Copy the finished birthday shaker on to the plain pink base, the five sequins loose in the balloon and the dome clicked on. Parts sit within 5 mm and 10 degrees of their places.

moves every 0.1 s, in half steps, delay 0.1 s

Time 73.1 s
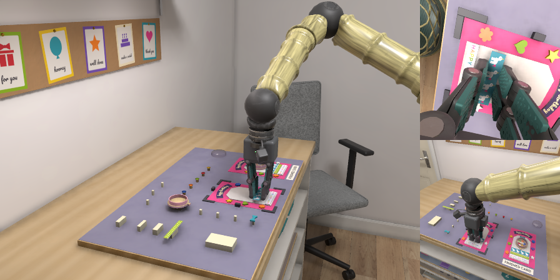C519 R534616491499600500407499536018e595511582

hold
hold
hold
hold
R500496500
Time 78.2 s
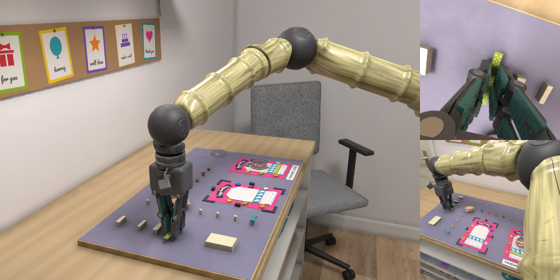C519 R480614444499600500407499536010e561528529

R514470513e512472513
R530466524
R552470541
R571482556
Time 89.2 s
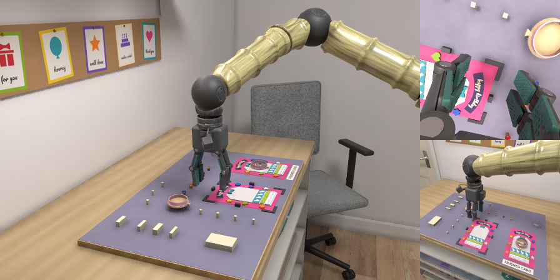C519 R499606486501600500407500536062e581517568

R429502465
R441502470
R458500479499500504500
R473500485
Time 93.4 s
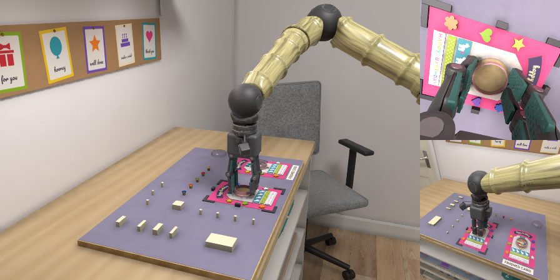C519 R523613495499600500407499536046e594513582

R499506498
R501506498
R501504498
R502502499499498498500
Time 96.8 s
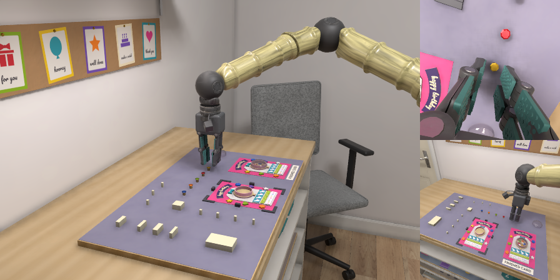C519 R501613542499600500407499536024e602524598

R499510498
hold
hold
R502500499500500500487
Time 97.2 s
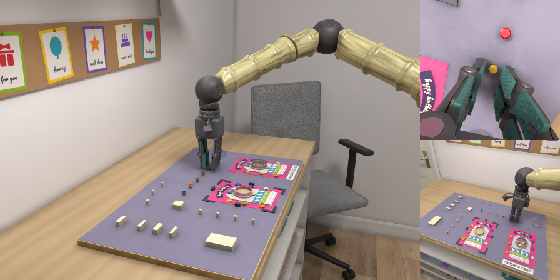C519 R501615542499600500407499536024e602525598

hold
hold
R499498498
R499498498500500500497
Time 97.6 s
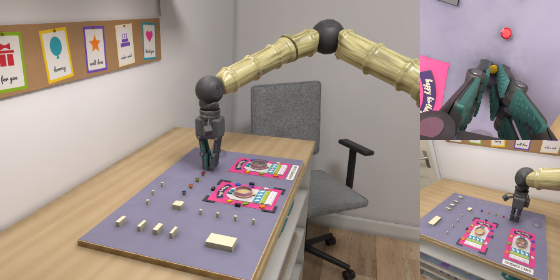C519 R501615542499600500407499536012e602525598

hold
R500500500
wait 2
R499490498
R501480498
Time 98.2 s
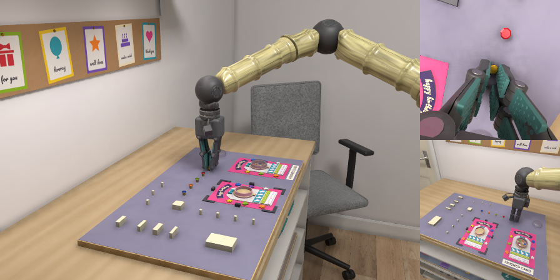C519 R501615542499600500407499536012e602525598

R510468485
R520462469
R535466444
R548478423
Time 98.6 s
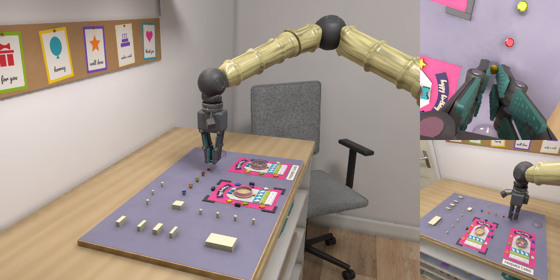C519 R504608537499600500407499536012e603522597

R555490411
R555496411
R557498410
R557498410
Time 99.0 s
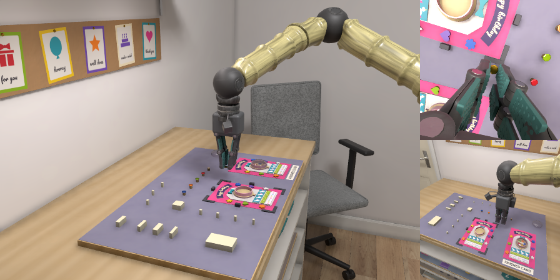C519 R516607518499600501407499536012e603515593

R554502415
R548510423
R534522446
R520530469
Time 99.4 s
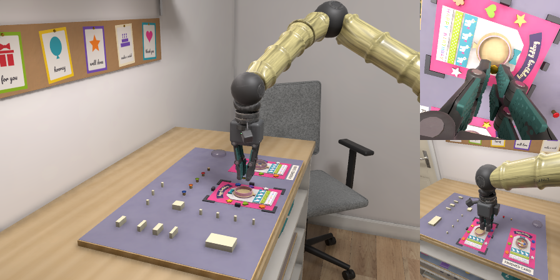C519 R527608501499600501406499535012e600511587

R509526487
R503516495
hold
R500502500
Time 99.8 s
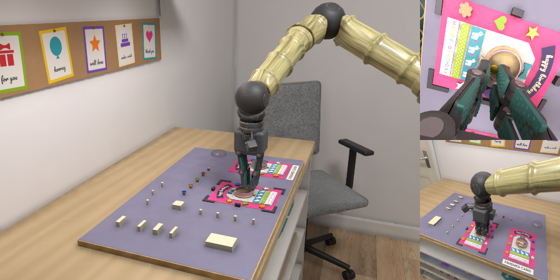C519 R528613498499600500407499536012e598512586

hold
hold
R500500500500500500508
hold
hold
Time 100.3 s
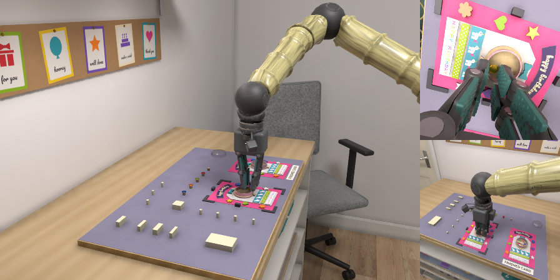C519 R528613498499600500407499536020e598512586

hold
R500496500
R500488500
R496480501
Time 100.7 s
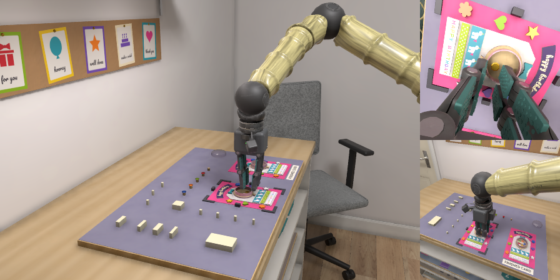C519 R528612498499600500407499536020e598512586

R485476513
R469474530500500500503
R452482550
R439492562500500500504
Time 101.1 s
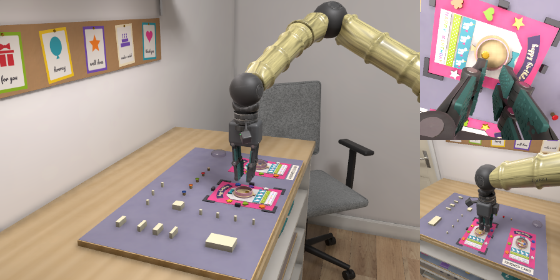C519 R523607503499600500407499536023e599511587

R433500568
R433500568
R433500568
R434502567
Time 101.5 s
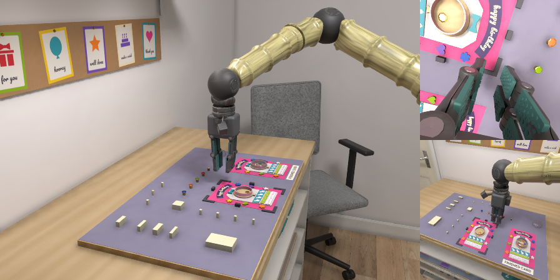C519 R509606518500600500407500536024e599516590

R442508559
R453512547
R471516529
R486516515
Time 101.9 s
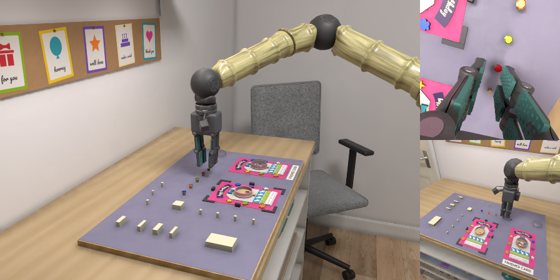C519 R498608530500600500407500536024e597521591

R495512504
R498504501
hold
hold
hold
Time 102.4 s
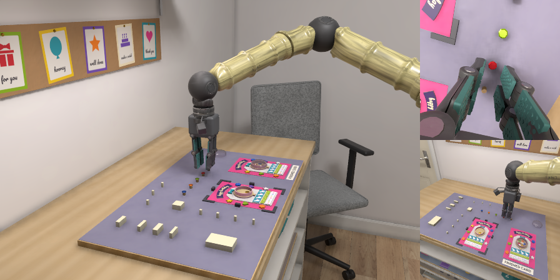C519 R496611531499600500407499536024e596522591

hold
R502510499
R502520499
R500522500
R500516500
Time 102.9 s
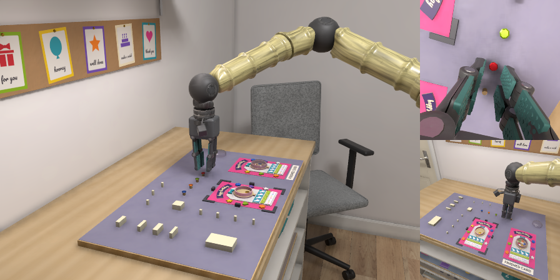C519 R497613531499600500407499536024e596523591

R500510500
hold
hold
R501500498500500500486
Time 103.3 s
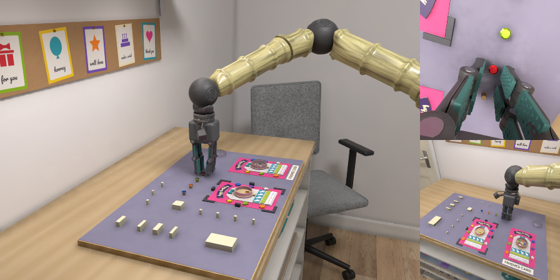C519 R497615531499600500407499536024e595524591

hold
R500498500
hold
hold
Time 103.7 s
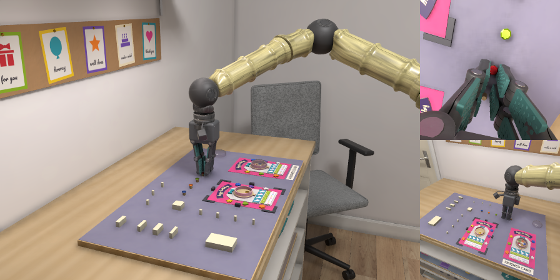C519 R497615531499600500407499536012e595524591

hold
R500492500
R501482498
R509470487
R519462473
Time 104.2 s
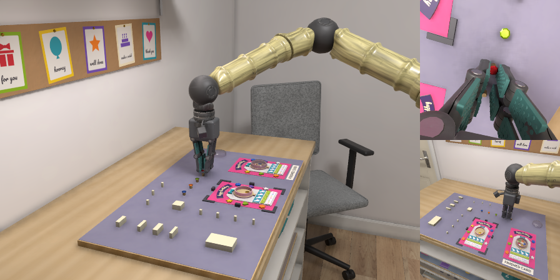C519 R497613531499600500407499536012e596524591

R536466454
R552476437
R560488428
R561496426
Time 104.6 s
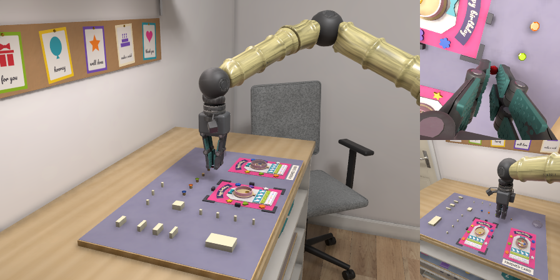C519 R506606520499600500407499536012e598518590

R561500424
R559502426
R556504429
R552508437
